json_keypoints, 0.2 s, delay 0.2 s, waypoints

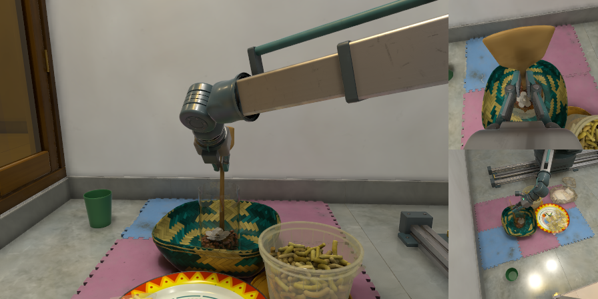R 592 616 226, 72 -10 -68, -13 -99 0, 10. Camera -208 555 450, 97 6 -23, 6 -100 -1
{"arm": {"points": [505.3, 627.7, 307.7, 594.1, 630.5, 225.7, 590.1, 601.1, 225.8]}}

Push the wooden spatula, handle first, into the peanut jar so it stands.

{"arm": {"points": [504.7, 627.8, 302.9, 593.2, 625.6, 221.3, 590.5, 605.8, 221.4]}}
